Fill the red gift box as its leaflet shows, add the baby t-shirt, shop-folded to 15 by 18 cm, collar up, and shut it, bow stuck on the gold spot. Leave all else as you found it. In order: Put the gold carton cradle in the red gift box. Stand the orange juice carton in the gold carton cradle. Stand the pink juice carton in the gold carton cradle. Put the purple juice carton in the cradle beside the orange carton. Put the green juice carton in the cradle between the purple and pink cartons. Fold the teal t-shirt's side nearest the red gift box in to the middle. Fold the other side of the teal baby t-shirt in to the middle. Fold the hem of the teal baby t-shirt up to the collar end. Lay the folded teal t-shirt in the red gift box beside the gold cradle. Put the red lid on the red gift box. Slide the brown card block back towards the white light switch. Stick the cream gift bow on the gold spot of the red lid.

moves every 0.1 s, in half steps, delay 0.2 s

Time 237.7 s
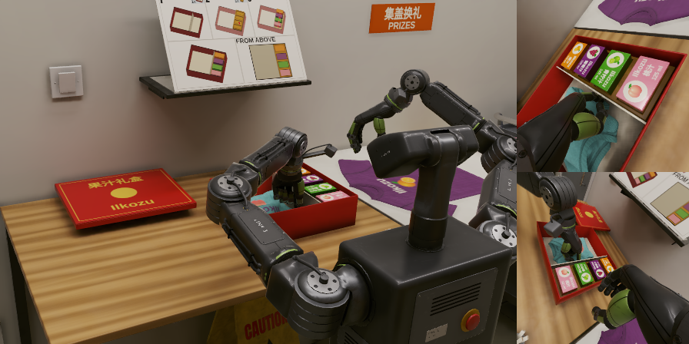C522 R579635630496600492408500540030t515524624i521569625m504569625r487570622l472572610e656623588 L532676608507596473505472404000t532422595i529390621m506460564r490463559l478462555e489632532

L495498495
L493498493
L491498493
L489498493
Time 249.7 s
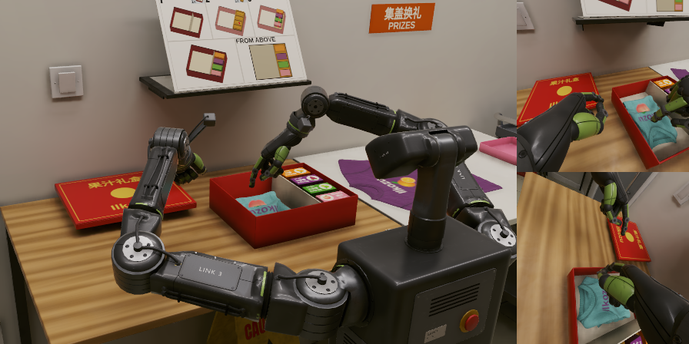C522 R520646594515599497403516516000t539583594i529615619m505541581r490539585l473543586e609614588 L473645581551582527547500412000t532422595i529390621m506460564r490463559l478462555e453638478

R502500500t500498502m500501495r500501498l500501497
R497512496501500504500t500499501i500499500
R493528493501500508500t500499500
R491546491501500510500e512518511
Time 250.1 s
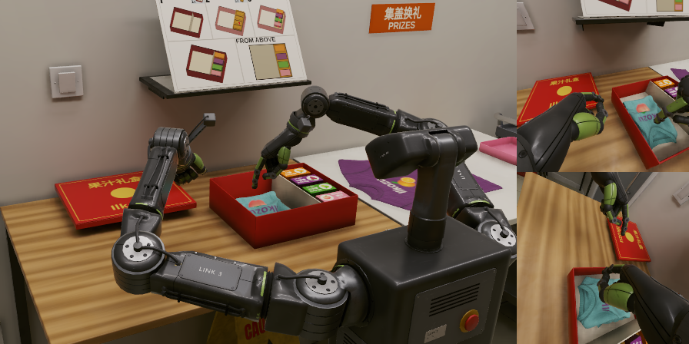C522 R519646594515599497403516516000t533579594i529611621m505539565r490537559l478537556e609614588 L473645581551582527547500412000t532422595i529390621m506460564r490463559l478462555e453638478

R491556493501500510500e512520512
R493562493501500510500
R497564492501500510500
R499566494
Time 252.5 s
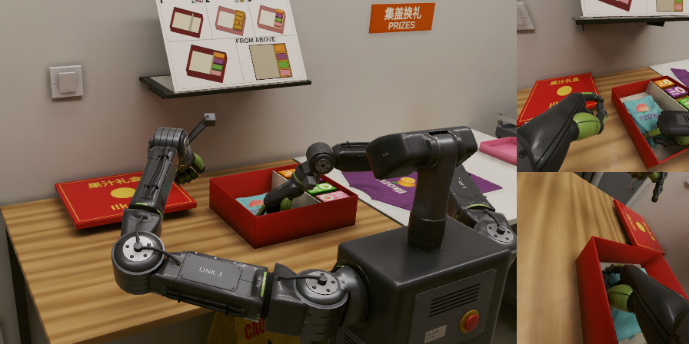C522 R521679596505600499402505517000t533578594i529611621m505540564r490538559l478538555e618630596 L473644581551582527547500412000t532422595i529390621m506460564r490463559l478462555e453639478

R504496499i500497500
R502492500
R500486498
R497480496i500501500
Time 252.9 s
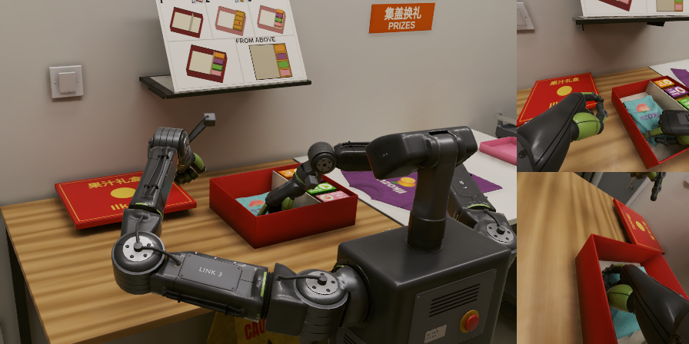C522 R521679596505600499402505517000t533578594i528609622m505540564r490538559l478538555e619630596 L473645581551582527547500412000t532422595i529390621m506460564r490463559l478462555e453639478

R495476493i500502500
R493472491
R490466489
R493456493e489476491
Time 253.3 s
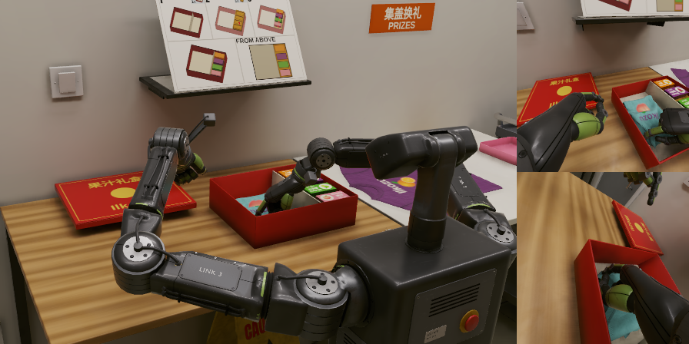C522 R520675595505600499402505517000t533578594i529609621m505540564r490538559l478538555e618628595 L473645581551582527547500412000t532422595i529390621m506460564r490463559l478462555e453639478

R495446497e492472489
R502436500e494472489
R506432501
R508430503
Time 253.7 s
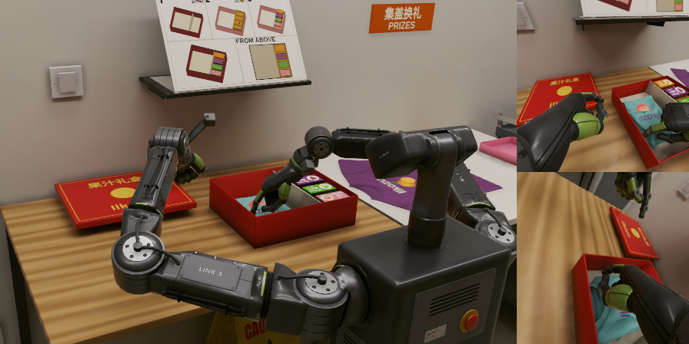C522 R519667594505600499402505517000t533578594i529609621m505540564r490538559l478538555e616623594 L473644581551582527547500412000t532422595i529390621m506460564r490463559l478462555e453638477

R508434503
R508448503
R506464503
R504482499
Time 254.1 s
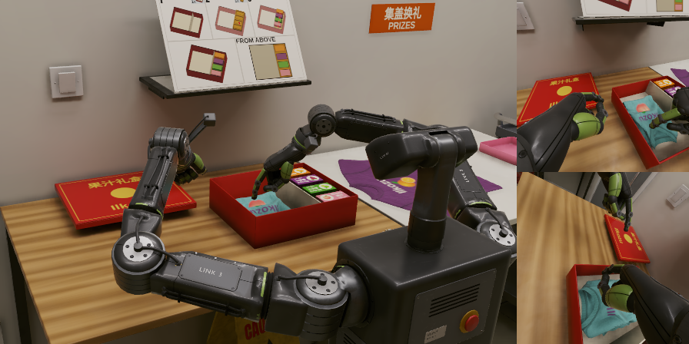C522 R520653595505600499402505517000t533578594i529609621m505540564r490538559l478538555e616618591 L473644581551582527547500412000t532422595i529390621m506460564r490463559l478462555e453639478

R504494499
hold
hold
hold
hold
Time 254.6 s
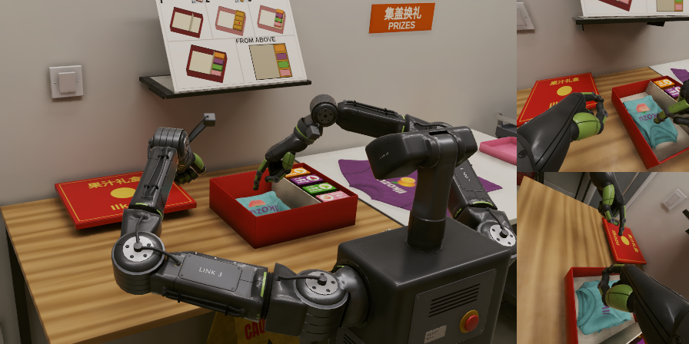C522 R520649595505600499402505517000t533578594i529609621m505540564r490538559l478538555e616617591 L473645581551582527547500412000t532422595i529390621m506460564r490463559l478462555e453639478

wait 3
Lt500502502m500500501
Lt499515515i498501501m500502511r500502504l500501501
Lt494547531i495502502m499490541r500501528l502504513
Lt488574528i493506503m499459557r498479555l499494540
Lt486572514i494504502m498435547r498443557l495460552
Lt488548500i497502501m499444522r498431534l492432534
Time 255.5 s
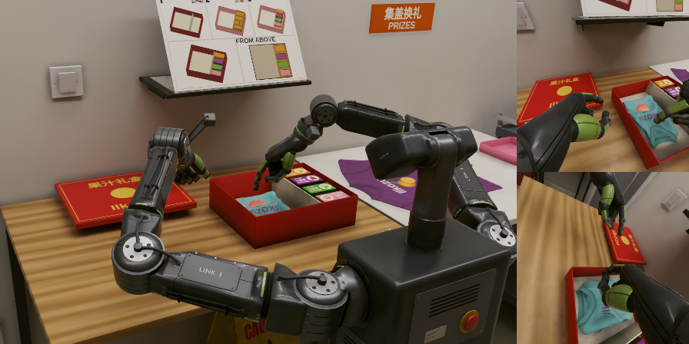C522 R520649595505600499402505517000t533578594i529609621m505540564r490538559l478538555e616617591 L473645581551582527547500412008t530448618i525391622m506460591r490467575l480466562e453639478

Lt493524495r500455510l496443510
Lm500489499r500481499l498468493
Lr500491498l500489494
hold
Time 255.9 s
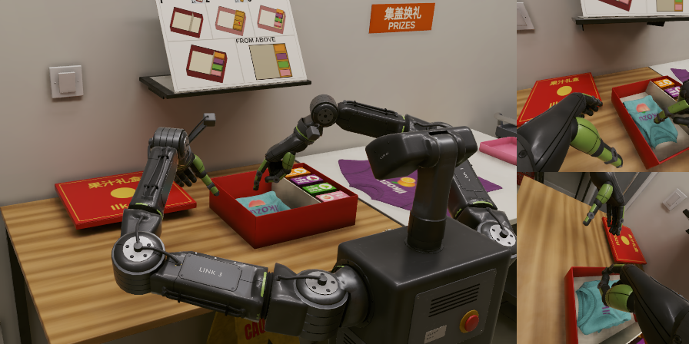C522 R520649595505600499402505517000t533578594i529609621m505540564r490538559l478538555e616617591 L473645581551582527547500412096t516511623i521394624m504396626r488400623l473401605e453639478

Rt500495507m500500503
Rt497477520i497499501m500500521r500497511l500498503
Rt491443532i494497503m499523551r499506542l501497524
Rt487420523i493497503m499554556r497543562l498517548
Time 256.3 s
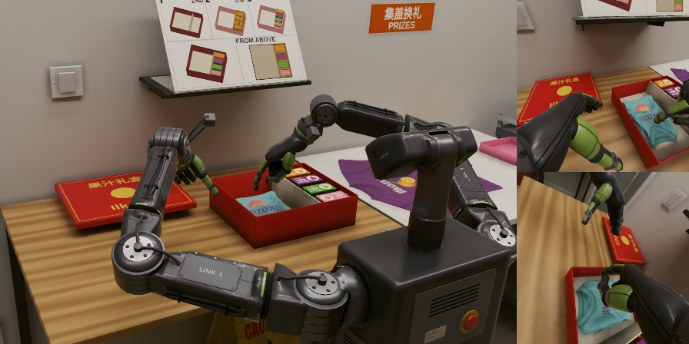C522 R520649595505600499402505517000t533576598i528609621m505540566r490538559l478538555e616617591 L473645581551582527547500412096t515512623i521394624m504394625r488393621l472396602e453639478

Rt487439511m499564538r499563551l493556547
Rt490463498i498498501r498564521l491567524
Rt494483496m500521500l497547501
Rm500507499l500520493
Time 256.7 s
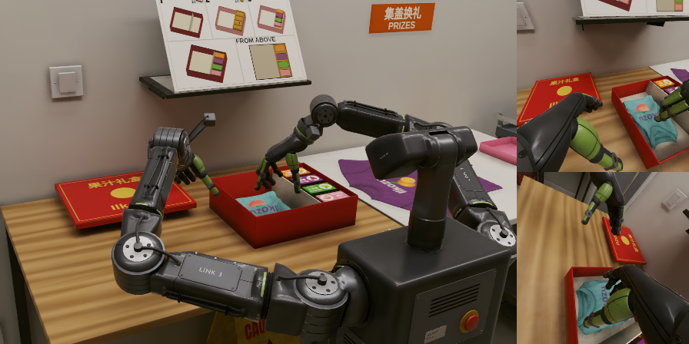C522 R520649595505600499402505517085t520500626i521606624m504594626r489583624l474569609e616617591 L473645581551582527547500412096t515512623i521394624m504394625r488393621l472396602e453639478

Rl501508496
hold
Rm500501500
hold
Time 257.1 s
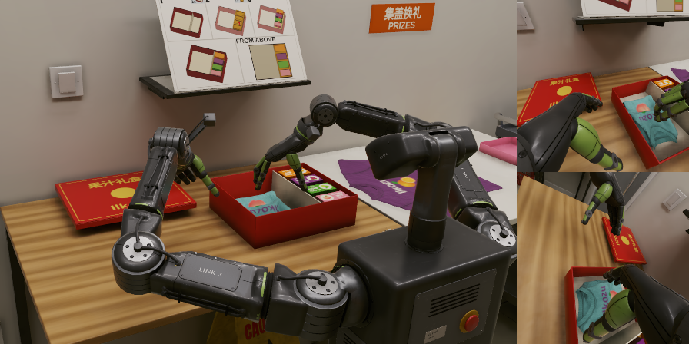C522 R520649595505600499402505517096t515488623i521606624m504606626r487606622l472605602e616617591 L473645581551582527547500412096t515512623i521394624m504394625r488393621l472396602e453639478

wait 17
R504498499
hold
R506498501 B500501500
R508498501 B501502500
R508498501 B501503500
R508498501 B502504500
R512498500 B502505500
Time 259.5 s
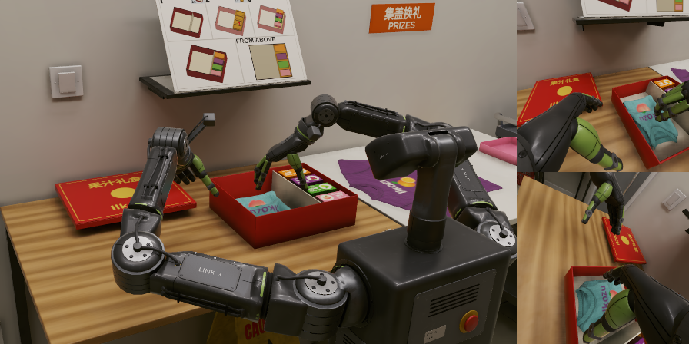C522 R521649595505600499402505517096t515488623i521606624m504606626r487606622l472605602e616617591 L473644581550582527547500412096t515512623i521394624m504394625r488393621l472396602e453639478

R514498500 B502505500
R514498500 B502506500
R516496500 B502506500
R518496501e516494500 B503507500
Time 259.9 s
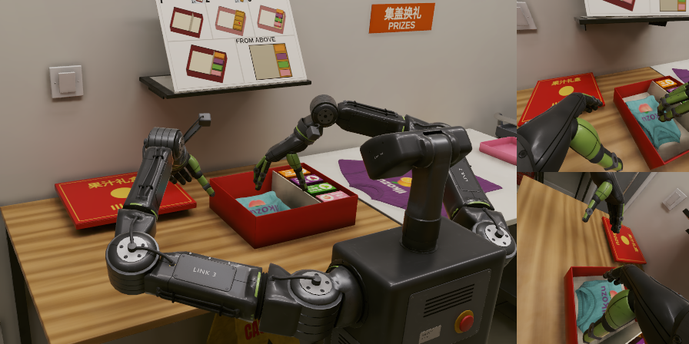C522 R520649595505600499402505517096t515488623i521606624m504606626r487606622l472605602e616617591 L470645581551582527547500412096t515512623i521394624m504394625r488393621l472396602e450639477

R520498501 B503508500
R520498501 B503509499
R520500501 B503509499
R522498501 B504510500
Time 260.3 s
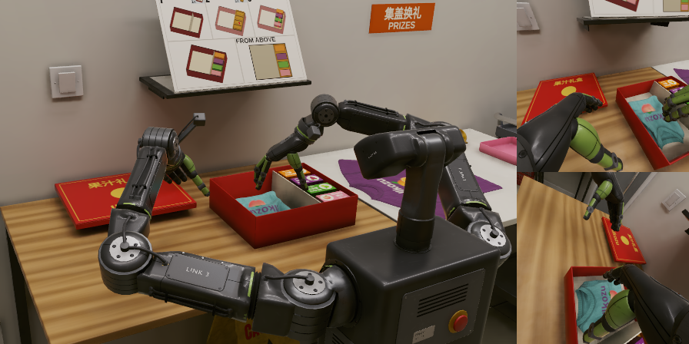C522 R521649595505600499402505517096t515488623i521606624m504606626r487606622l472605602e616617591 L467644581550582527547500412096t515512623i521394624m504394625r488393621l472396602e447638477

R525498503 B504510500
R525498505 B504511500
R527498502 B504512500
R529498502 B505512500
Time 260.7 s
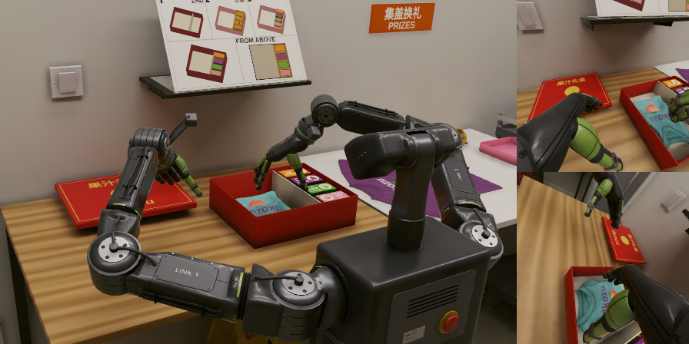C522 R521649595505600499402505517096t515488623i521606624m504606626r487606622l472605602e616618590 L462645580551582527547500412096t515512623i521394624m504394625r488393621l472396602e442638476

R529498502 B505512500
R531498504 B505513500
R531498502 B505514500
R531498502 B505514499
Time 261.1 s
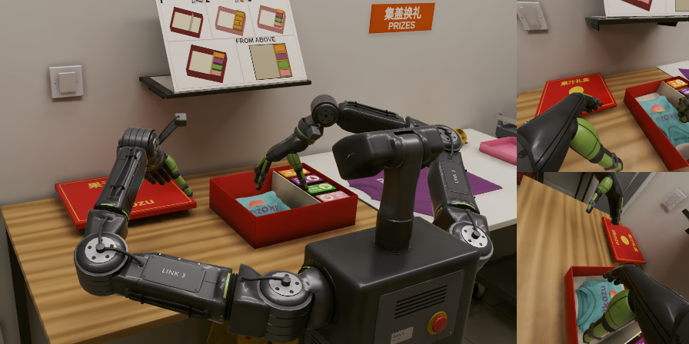C522 R521649595505600499402505517096t515488623i521606624m504606626r487606622l472605602e616619590 L457645579551582527547500412096t515512623i521394624m504394625r488393621l472396602e437638475

R531498502 B505514500
R533498504 B506515500
R535498503e530502496 B506515500
R535498503e531500494 B506516499
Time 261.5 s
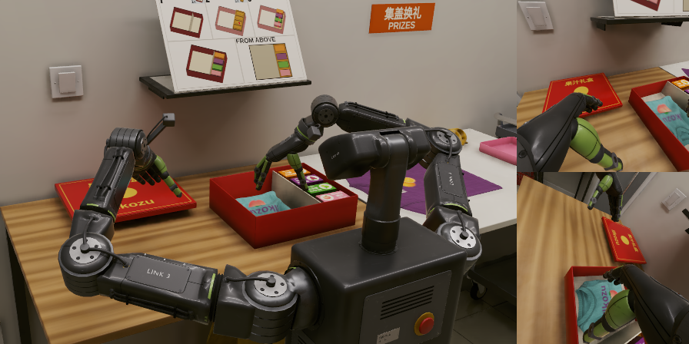C522 R521649595505600499402505517096t515488623i521606624m504606626r487606622l472605602e615620589 L451644578551582527547500412096t515512623i521394624m504394625r488393621l472396602e431638475

R535498503 B506516500
R535496503 B506516500
R535498503500498500500 B506516500
R537498505 B506516499
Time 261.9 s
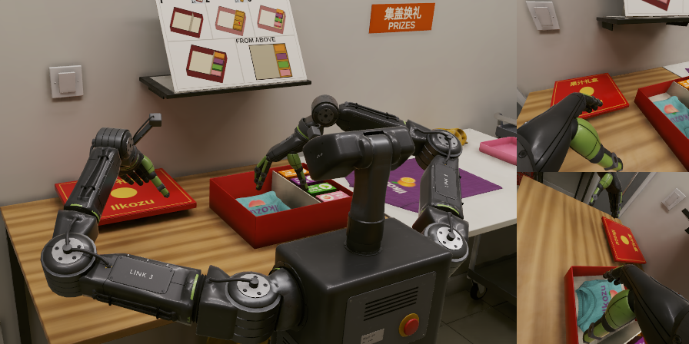C522 R521649595505600499402505517096t515488623i521606624m504606626r487606622l472605602e614621587 L443644577551582527547500412096t515512623i521394624m504394625r488393621l472396602e422638473

R537498503 B506516500
R537498503 B506516500
R535498503 B506517500
R535498503 B506517499
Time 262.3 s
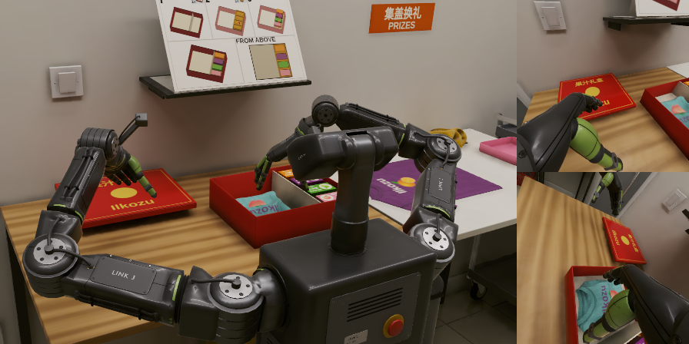C522 R521649595505600499401505516096t515488623i521606624m504606626r487606622l472605602e614623585 L437644576551582527547500412096t515512623i521394624m504394625r488393621l472396602e417638473

R535498503 B506517500
R537498503 B506516500
R537498503 B507516500
R535498503 B507516499
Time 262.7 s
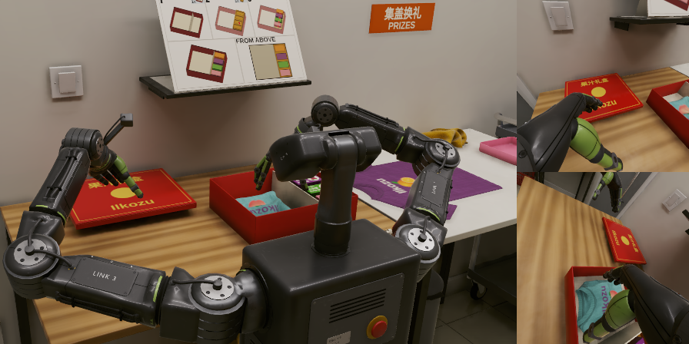C522 R521649595505600499401505516096t515488623i521606624m504606626r487606622l472605602e612625582 L429644575551582527547500412096t515512623i521394624m504394625r488393621l472396602e409638472

R535498505e527504488 B506516500
R535498503 B506516500
R535496501 B506516500
R533498502 B506516499
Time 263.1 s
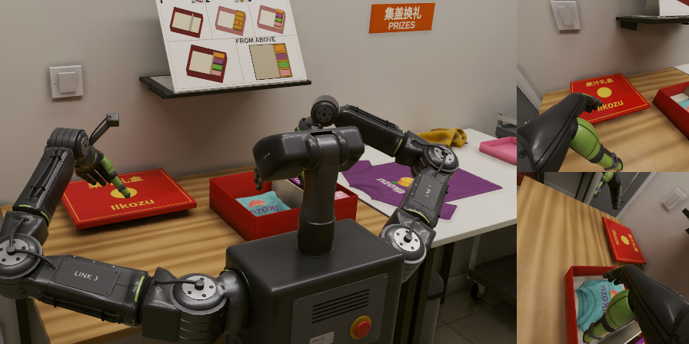C522 R521649596505600499401505517096t515488623i521606624m504606626r487606622l472605602e611627579 L422645575551582527547500412096t515512623i521394624m504394625r488393621l472396602e402638471

R531498504 B505515500
R533498504 B505515500
R533498504 B505514500
R531498502 B506514499
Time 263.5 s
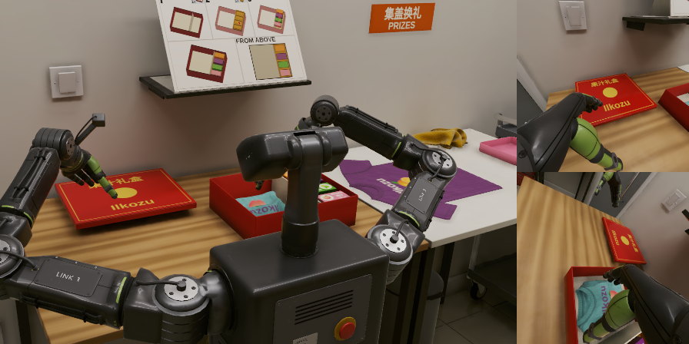C522 R521649595505600499402505517096t515488623i521606624m504606626r487606622l472605602e609629576 L415645574551582527547500412096t515512623i521394624m504394625r488393621l472396602e394638470

R529498502 B505514500
R529500504 B505513500
R526498500 B505512500
R526498500 B505512500
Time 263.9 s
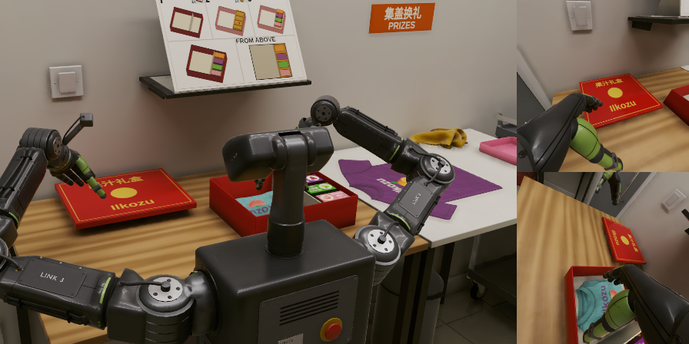C522 R521649595505600499402505517096t515488623i521606624m504606626r487606622l472605602e607631573 L408645573551582527547500412096t515512623i521394624m504394625r488393621l472396602e388638469

R527498502 B504512500
R524498501 B504511500
R522496501 B504511499
R520498501 B504510500
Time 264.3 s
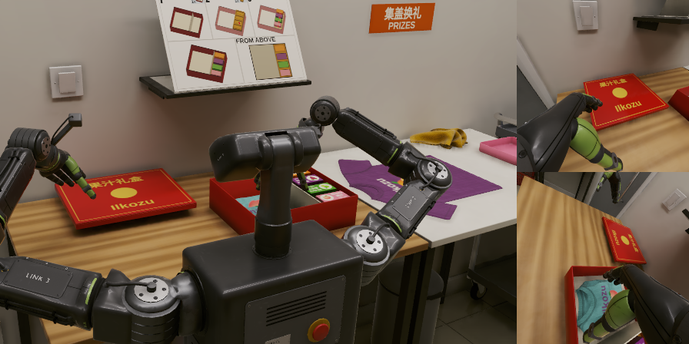C522 R521649595505600499402505517096t515488623i521606624m504606626r487606622l472605602e605634569 L402644572551582527547500412096t515512623i521394624m504394625r488393621l472396602e381638468

R520498501 B504509500
R518498501 B503509500
R518498501 B503508499
R516498500 B503507500
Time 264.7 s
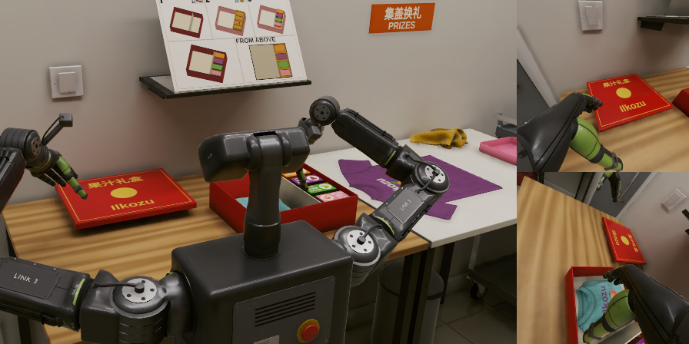C522 R521649595505600499402505517096t515488623i521606624m504606626r487606622l472605602e602635567 L398645572551582527547500412096t515512623i521394624m504394625r488393621l472396602e377638468

R514498500 B502507500
R512498502 B502506500
R512496498 B502505500
R510498499 B502504500
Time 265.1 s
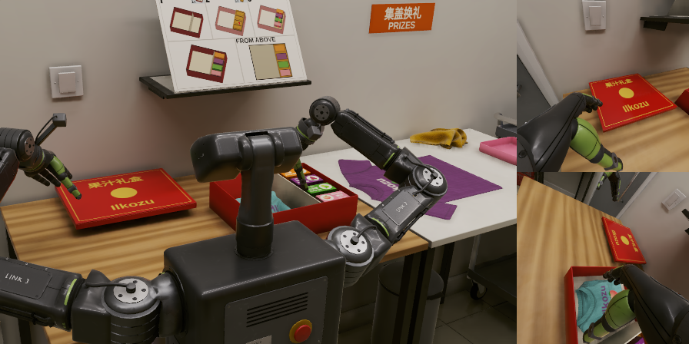C522 R521649595505600499402505517096t515488623i521606624m504606626r487606622l472605602e601636566 L395645571551582527547500412096t515512623i521394624m504394625r488393621l472396602e374638467

R510498499 B501504500
R508498499 B501503500
B501502500
R502498498
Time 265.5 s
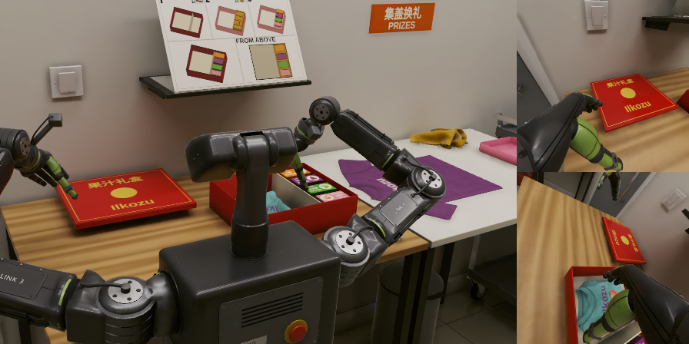C522 R521649595505600499402505517096t515488623i521606624m504606626r487606622l472605602e600636564 L394645571551582527547500412096t515512623i521394624m504394625r488393621l472396602e372638467

hold
hold
R502498498
hold
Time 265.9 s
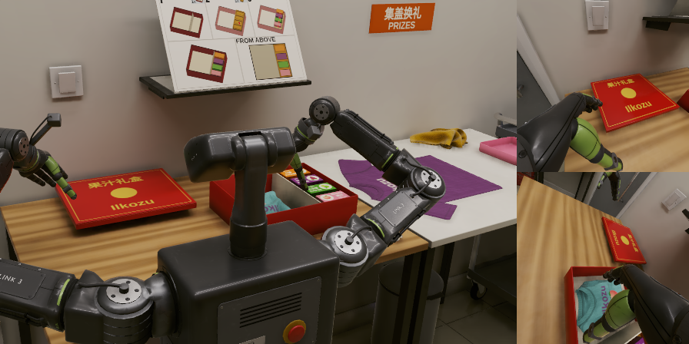C522 R521649595505600499402505517096t515488623i521606624m504606626r487606622l472605602e600636564 L393644571551582527547500412096t515512623i521394624m504394625r488393621l472396602e372638467

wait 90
R490496503498504502500 L498500500t500499500i500501500r500501500
R479496511496510503500t500501501i500499501m500499500r500499500l500499501 L496502503t500498501i500502501m500502500r500502500l499500501
R469496521493516505500 L495504507498498502500
R459494526491520505500m500500499r500498500 L495504509t500497501i500503501m500503500r500503500l500501501
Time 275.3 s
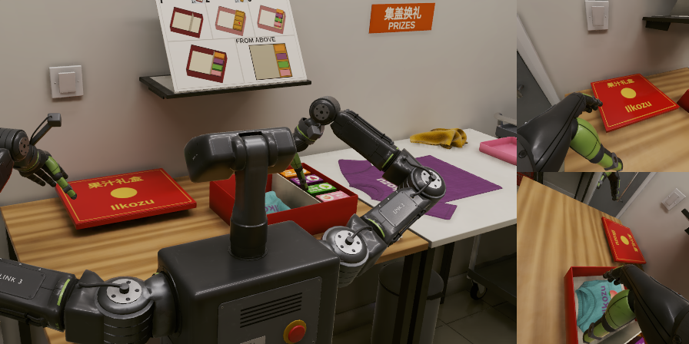C522 R520648596504600498402504519096t515488623i521606624m504606626r487606622l472605602e599636565 L393645571551582527547500412096t515512623i521395624m504394625r488394621l472396602e372639468

R456494528491520507500t500502501i500499500m500498500 L495504509498498500500l501503502
R455494526491520507500t500503501i500501500m499500500r500498500l500499501 L493506509498498500500t500497501i500503500m500503500r500503500
R455494526491522507500t500502501i500501500m500498500 L493506509498498502500l500503502
R455494526491522507500m500499500l500498501 L493506509498498502500t500498500i500502500m500501500r500503500l500503501
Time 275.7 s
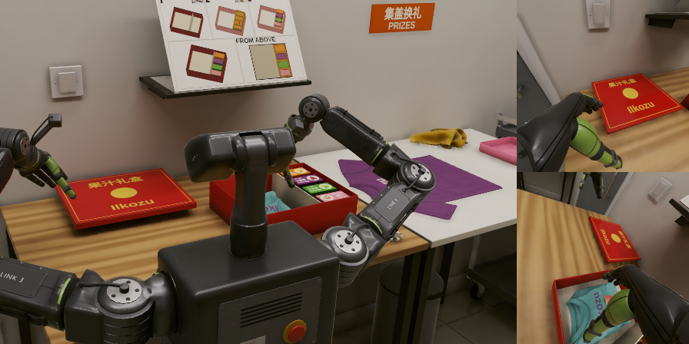C522 R511648602499600491405502532096t515490623i521601626m504605625r487604622l472603603e593634570 L392646573550583526548499412096t515509624i521398625m504397625r488397621l472397603e372638470

R455494526491522507500t500506501i500499500m500498500r500499500 L493506509498498502500t500493501i500503501m500501500l500502501
R457494528491522507500t500501500m500497500r500498500e470482514 L493506509498498502500t500496500i500503500m500504500r499503500l500501501
R457494526491522507500t500506501i500497501e470484514 L493504509498498502500t500495501i500504500m500503500l500501501
R455492526491522507500t500499500i500499500m500497500r500498500l500501500 L493504509t500500499i500502499m500504500r500503500l500501500
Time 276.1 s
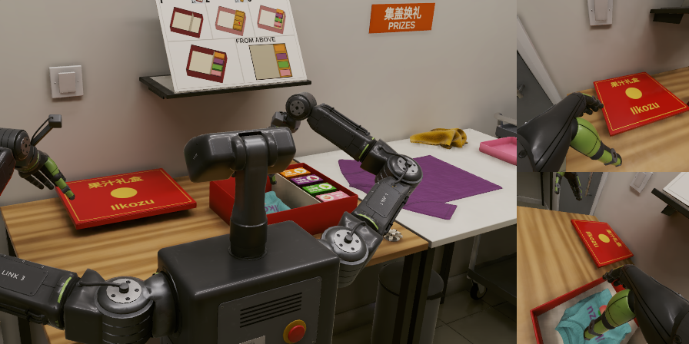C522 R501647608492598484412500547093t515494625i521602625m504603625r487603622l472599605e586631574 L390648576548584526549499413089t515504625i521401626m504399625r488400621l472400605e373638472

R455496526489522508500 L493506511498498500500t500495500i500502500m500502500l500502501
R457500528491522509500m500499500 L494508513t500502499i500499500m500501500
R460502530491524511500t500505501i500503499m500499500 L492508515t499501500m500501500
R462504532491526511500t500501499m500498500r500498500l500499500 L492508517i500499500
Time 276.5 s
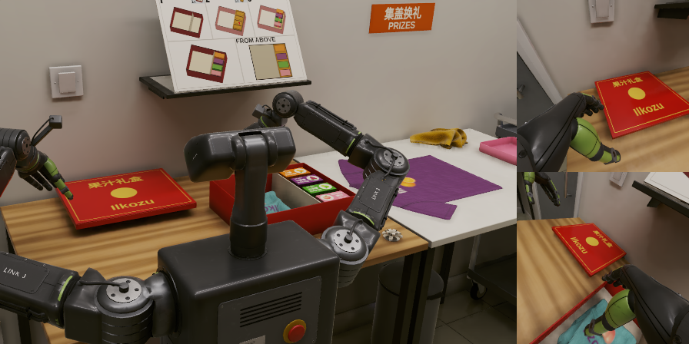C522 R492646613485596478419500559090t515494625i521598627m504600625r487601622l472600605e580629576 L388649578547585525550498413083t516501625i521404625m504403625r488403621l472403606e373638474

R462506532491526509500i500503498 L490508518t500501500
R462506532491524509500t500499499 L490508518
R462506532491524511500m500499500l500500501e471496510 L490508518
R462508530491526511500i500504498m500499500r500499500l500499501e473494508 L490508518
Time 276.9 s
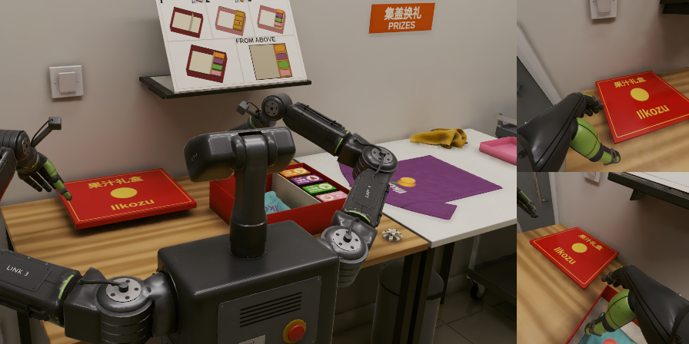C522 R482647621472593475433500574086t515496624i521596627m504598625r487599622l472599605e573630580 L386652582547585525550497414084t515503624i521403625m504404625r488403621l472403606e374639478

R462506530491526511500m500499500 L490508518
R462506530491524511500t500504500i500508498r500498500 L490508518
R464510531491522509500t500510501i500504499m500497500 L489510520
R464512533493518507500t499500500i501503498m500499500 L489512524
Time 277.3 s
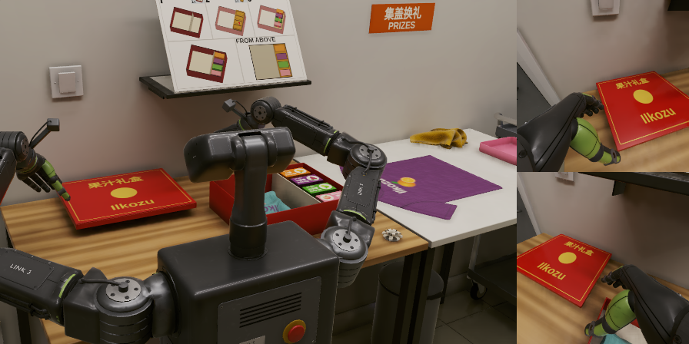C522 R473649628460588475448501585085t515496624i520595627m504598625r487598622l472598606e567629581 L384654587547585525550497414084t515503624i521403625m504404625r488403621l472403606e375640482

R468516535497512505500 L486518528
R472520534i500498499 L484522532
R475522536500502502500t500498500i500498500 L483524537
R475524536 L483524537
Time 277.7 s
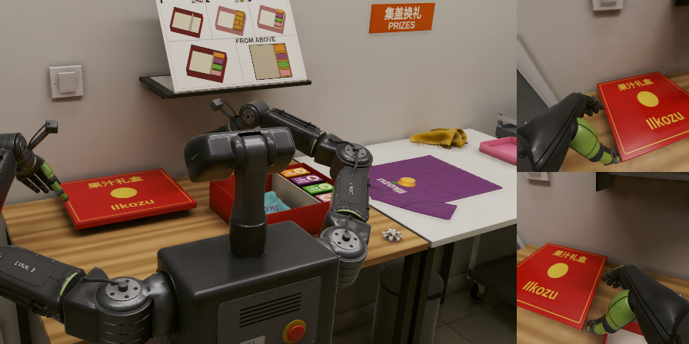C522 R465652635453585476458503591084t515498625i521599625m504596625r487597622l472598606e559631584 L381658592547585525550497414084t515503624i521403625m504404625r488403621l472403606e377642488

R477528536 L483526535e519502538
R480530531 L484524530
R485536522 L489522524
R490542516e478518505 L492528517
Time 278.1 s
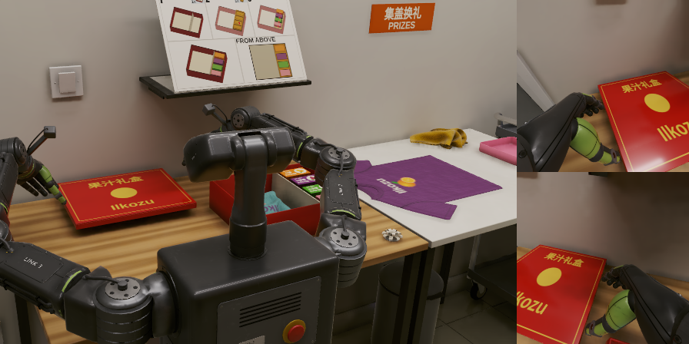C522 R459658644453585475458503591084t515497625i521597626m504596625r487597622l472598606e549634585 L376664600547585524550497414084t515503624i521403625m504404625r488403621l472403606e381643495

R495548509e490518503 L495530511
R497548505 L497532505
R500542502 L500528500
R502528500 L500520500
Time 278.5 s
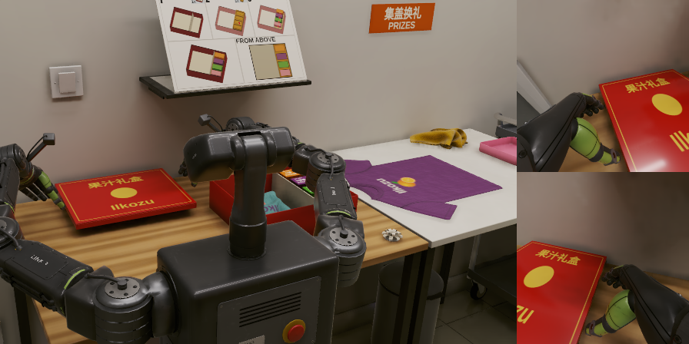C522 R457667647453585476458503591084t515497625i521597626m504596625r487597622l472598606e547637586 L375670604547585525550497414084t515503624i521403625m504404625r488403621l472403606e383645498

R502512498 L502510498
L502502498
hold
hold
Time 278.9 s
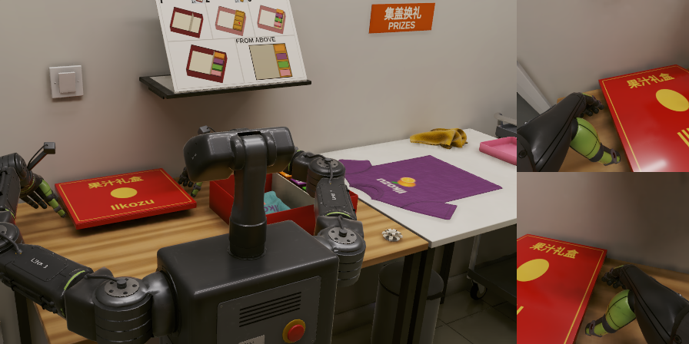C522 R457674648453585476458502591084t515497625i521597626m504596625r487597622l472598606e548641587 L375675604547585525550497414084t515503624i521403625m504404625r488403621l472403606e382647498

hold
hold
hold
R499496496 L504496499
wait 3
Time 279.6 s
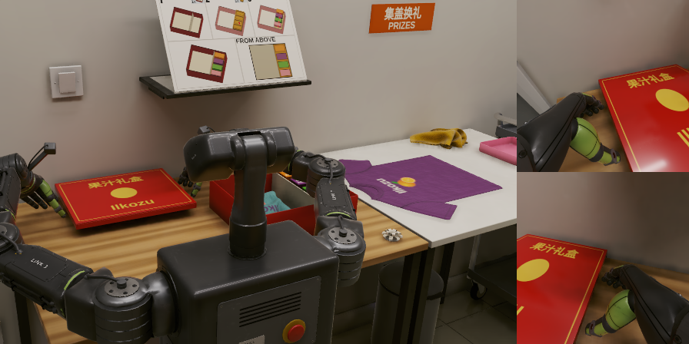C522 R457674647453585476458503591084t515497625i521597626m504596625r487597622l472598606e548641587 L375675605547585525550497414084t515503624i521403625m504404625r488403621l472403606e383647498

R500500498500496500500 L502500498502502500500
R497502496 L504504499
R495502495500496500500 L506504499500502500500
R495500495 L508500501
R495498495 L508498501
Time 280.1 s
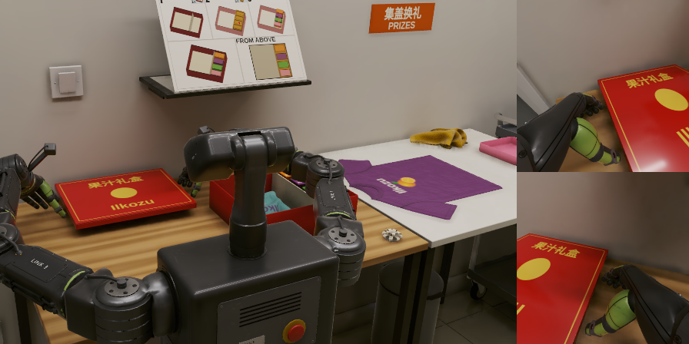C522 R456674647453585475456503590084t515497625i521597626m504596625r487597622l472598606e547641587 L375676605547585525550498413084t515503624i521403625m504404625r488403621l472403606e383648498

R495498495 L506496501
R495498495 L506498501
hold
R497496496 L506498499
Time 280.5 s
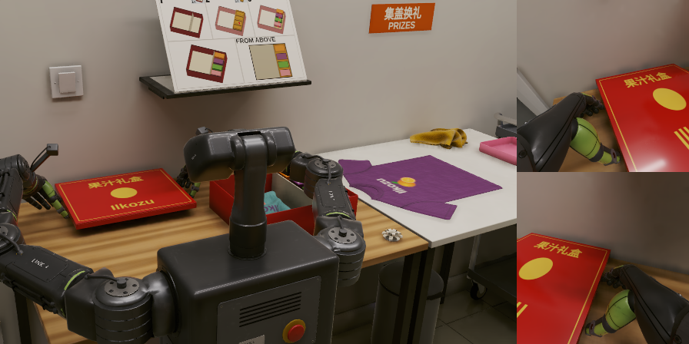C522 R455674646453585474456503590084t515497625i521597626m504596625r487597622l472598606e546641587 L376676605547585524549498413084t515503624i521403625m504404625r488403621l472403606e383648499

L506498499
R497498496
Li501501500
R499498496
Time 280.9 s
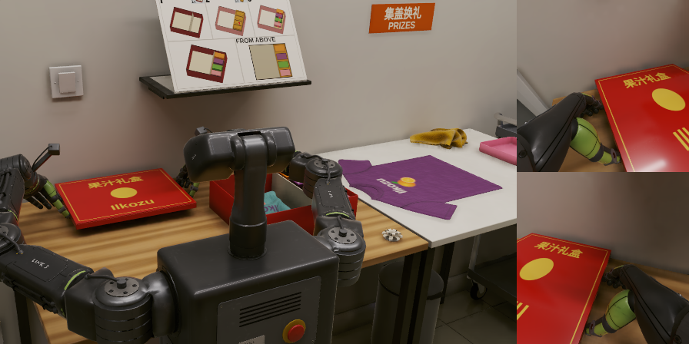C522 R455674646453585475456503590084t515497625i520597625m504596625r487597622l472598606e546641587 L377676606547585525549498413085t515503624i520403625m504404625r488403621l472403606e383648499

Ri502499500
R499498496 L504498499i502501501
hold
R497498494i502499500 L506498499
R495498495 L508498501i502502500
R495498493i503499500
L508498501i503502500
